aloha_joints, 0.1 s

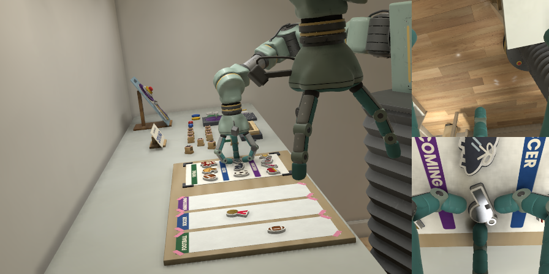R joints 103 83 -122 104 -118 84 -134, 369 -513 832, 0 0 -100, 66 -75 0, 33, tips 0 -25 132, 22 12 132, -21 12 132. L joints 111 43 -100 88 -114 117 -85, 530 273 1057, 0 0 -100, 0 -100 0, 142, tips 0 82 147, 71 -41 147, -71 -41 147. Torso joints 341. Base. Camera 893 867 1251, -29 -93 -22, -94 32 -11
[1.941, 0.759, -1.748, 1.544, -1.988, 2.036, -1.479, 1.00, 0.000, 0.082, 0.147, 0.071, -0.041, 0.147, -0.071, -0.041, 0.147, 1.798, 1.452, -2.138, 1.812, -2.052, 1.462, -2.345, 0.24, 0.000, -0.025, 0.132, 0.022, 0.012, 0.132, -0.021, 0.012, 0.132, 0.341, 0.000, 0.000, 0.000]

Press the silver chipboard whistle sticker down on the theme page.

[1.941, 0.759, -1.748, 1.544, -1.988, 2.036, -1.479, 1.00, 0.000, 0.082, 0.147, 0.071, -0.041, 0.147, -0.071, -0.041, 0.147, 1.819, 1.462, -2.128, 1.822, -2.061, 1.502, -2.362, 0.24, 0.000, -0.025, 0.132, 0.022, 0.013, 0.132, -0.021, 0.012, 0.132, 0.341, 0.000, 0.000, 0.000]
